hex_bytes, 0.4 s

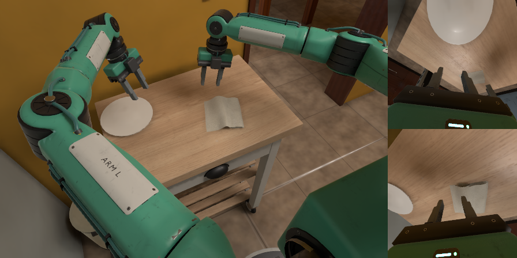R 20 635 713, -16 98 -15, 98 17 5, 45. L -210 566 609, 29 94 -17, 49 0 87, 47. Camera 1620, -5 79 62, 100 6 0

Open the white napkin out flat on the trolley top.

8C26BC7B162D79582297D86582086A86D7EF928998
